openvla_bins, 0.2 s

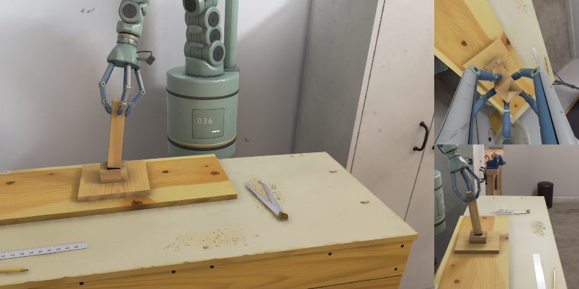R -298 -98 1097, -16 99 0, -94 -15 -29, 33, tips 0 -27 191, 24 -8 190, 12 16 189, -12 17 190, -21 -7 191. Camera 600, 3 -91 -40

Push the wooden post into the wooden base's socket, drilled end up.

127 132 127 132 129 127 25 128 128 128 129 127 129 129 128 128 128 128 128 127 128 128
